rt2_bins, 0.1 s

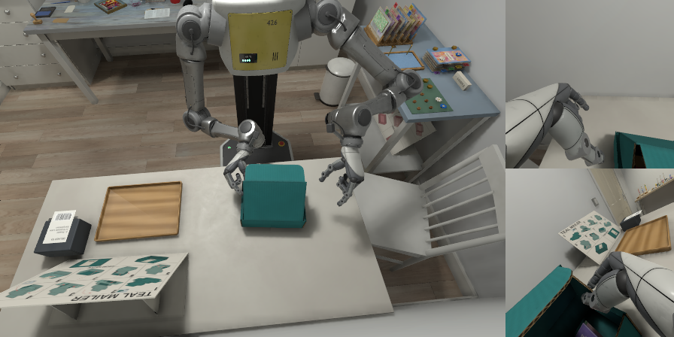R 597 -102 112, 89 29 -36, 31 -95 1, 0, tips 17 42 134, 18 59 135, 7 48 71, -11 46 63. L 655 179 186, 27 -48 -83, -93 -37 -9, 56, tips 11 -2 134, 16 -100 135, 7 -47 80, -11 -43 71. Base. Camera 963 -89 873, -51 3 -86, 8 100 -1

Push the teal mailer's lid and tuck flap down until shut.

0 128 128 128 128 128 128 255 128 128 128 128 128 128 128 128 128 128 128 128 127 123 135 138 134 120 115 128 128 128 128 128 128 128 128 128 128 128 128 128 128 128
